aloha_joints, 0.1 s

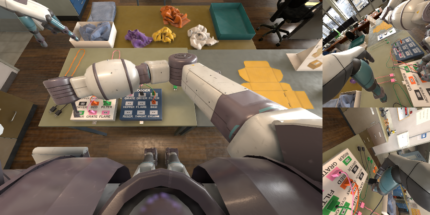R joints 69 -11 -93 102 18 -72 15, 394 453 185, 57 2 -82, 2 100 4, 9, tips 23 37 153, 23 77 155, 9 56 79. L joints 91 81 -80 98 121 -74 -62, 560 467 348, 0 1 -100, -26 97 0, 85, tips 22 14 152, 22 -129 153, 8 -54 93. Torso joints 563. Base. Head 0 69. Camera 91 -1 697, 36 0 -93, 0 -100 0
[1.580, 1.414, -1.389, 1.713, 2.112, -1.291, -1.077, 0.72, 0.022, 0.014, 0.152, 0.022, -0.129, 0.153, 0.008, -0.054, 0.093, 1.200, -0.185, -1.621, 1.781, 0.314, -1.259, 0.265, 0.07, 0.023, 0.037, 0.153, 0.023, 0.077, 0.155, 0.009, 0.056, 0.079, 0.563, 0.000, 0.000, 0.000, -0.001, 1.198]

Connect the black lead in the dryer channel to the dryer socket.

[1.580, 1.414, -1.389, 1.714, 2.112, -1.289, -1.077, 0.72, 0.021, 0.014, 0.152, 0.023, -0.130, 0.153, 0.008, -0.054, 0.094, 1.098, -0.290, -1.624, 1.681, 0.159, -1.282, 0.203, 0.00, 0.024, 0.052, 0.149, 0.026, 0.063, 0.151, 0.009, 0.056, 0.079, 0.563, 0.000, 0.000, 0.000, -0.001, 1.198]
